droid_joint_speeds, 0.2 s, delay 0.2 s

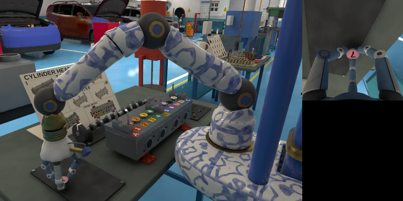R joints -41 50 14 80 -14 52 -23, 422 419 40, 0 0 -100, 16 99 0, 29, tips 0 -22 146, 20 11 146, -20 11 147. Torso joints 511. Base. Camera -86 712 507, 52 -77 -37, -82 -57 2

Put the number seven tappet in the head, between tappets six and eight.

[0.04, -0.36, 0.03, -0.08, 0.10, 0.42, 0.06, 0.90, 0.000, 0.007, -0.003, -0.007, -0.005, -0.002, 0.009, -0.002, -0.007, 0.000, 0.000, 0.000, 0.00]
